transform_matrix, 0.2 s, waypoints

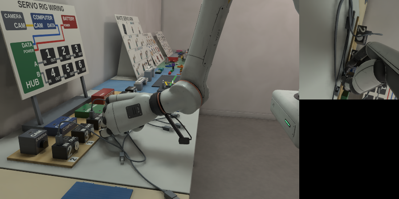R 680 74 23, 58 -64 -50, 74 67 0, 0, tips 27 52 175, 30 84 178, 8 53 98, -14 52 85, -30 52 80. Base. Camera 396 795 344, 21 -94 -28, -98 -22 1
matrix: -0.340 0.738 0.583 0.680 0.371 0.675 -0.638 0.074 -0.864 -0.001 -0.503 0.023; gripper: 0.000; thumb: 0.027 0.052 0.175; index: 0.030 0.084 0.178; middle: 0.008 0.053 0.098; ring: -0.014 0.052 0.085; little: -0.030 0.052 0.080
base: 0.000 0.000 0.000

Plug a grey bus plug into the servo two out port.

matrix: -0.345 0.732 0.587 0.680 0.376 0.681 -0.628 0.074 -0.860 0.004 -0.511 0.022; thumb: 0.030 0.057 0.174; index: 0.030 0.079 0.176; middle: 0.008 0.052 0.099; ring: -0.014 0.051 0.086; little: -0.028 0.051 0.080
